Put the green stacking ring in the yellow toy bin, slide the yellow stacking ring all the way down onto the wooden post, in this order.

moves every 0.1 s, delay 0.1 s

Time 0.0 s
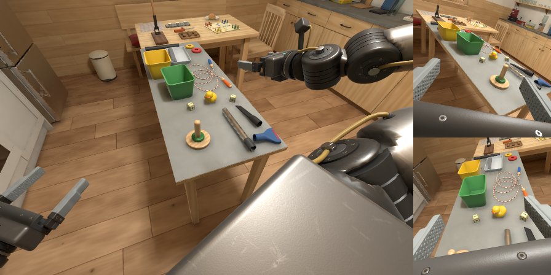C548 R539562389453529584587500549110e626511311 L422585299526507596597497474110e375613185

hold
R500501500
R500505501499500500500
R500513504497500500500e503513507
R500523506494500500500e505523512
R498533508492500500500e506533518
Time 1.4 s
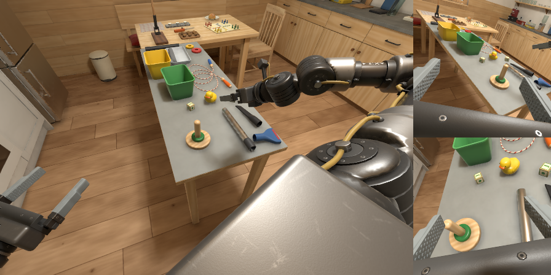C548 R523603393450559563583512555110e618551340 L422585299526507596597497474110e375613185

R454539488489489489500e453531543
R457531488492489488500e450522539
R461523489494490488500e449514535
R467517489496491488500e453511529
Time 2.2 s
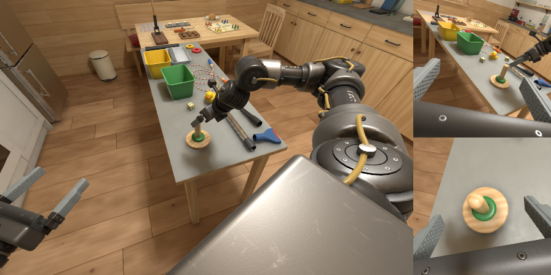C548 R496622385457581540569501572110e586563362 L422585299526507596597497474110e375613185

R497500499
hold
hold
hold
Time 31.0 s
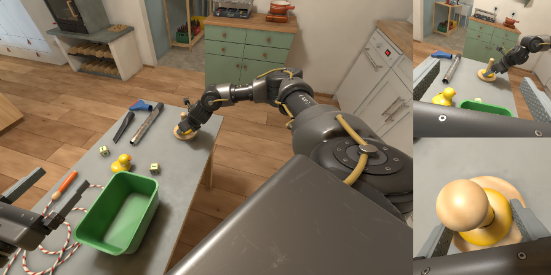C548 R474653403460582541572500570074e560573367 L422586299526507596597497474110e375613185

hold
hold
hold
hold
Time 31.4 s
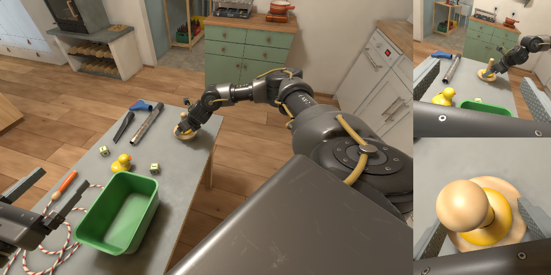C548 R474653403460582541572500570093e560573367 L422586299526507596597497474110e375613185

hold
R501495499
R502487498e503490502
R505474495e507484502
R509462490e513478502
R514451486e519473501
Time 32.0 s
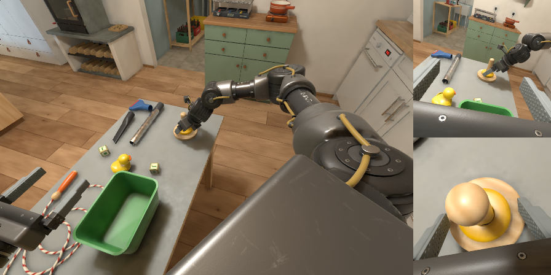C548 R475647401460582541572500570093e563568368 L422586299526507596597497474110e375613185

R518446482
R519446481
R519448481
R517457483
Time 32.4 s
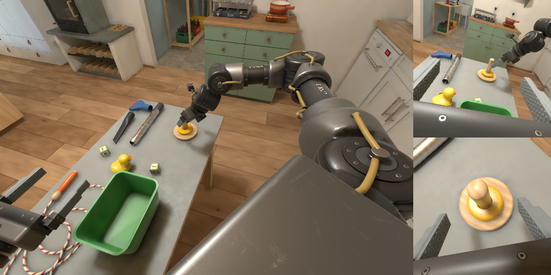C548 R481627395460582541572500570093e571558367 L422586299526507596597497474110e375613185

R513468487
R508481492
R503491497
hold
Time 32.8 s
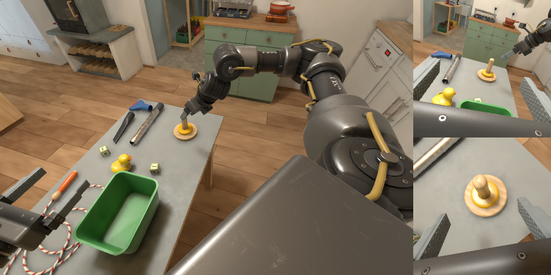C548 R486616390460582541572500570093e574553367 L422586299526507596597497474110e375613185

R500500500
hold
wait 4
R499500500
hold
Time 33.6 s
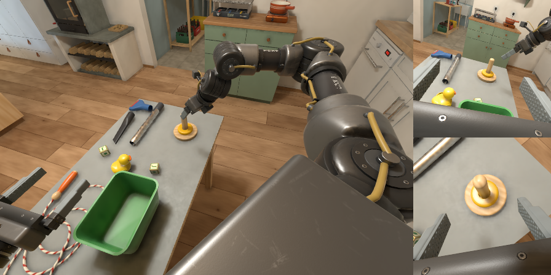C548 R486616390460582541572500570093e574553367 L422586299526507596597497474110e375613185

hold
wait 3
R501499500
hold
hold
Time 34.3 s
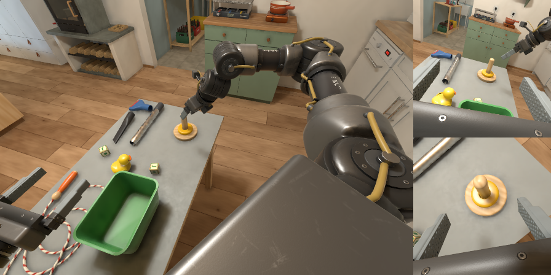C548 R486616390460582541572500570093e574553367 L422586299526507596597497474110e375613185

done
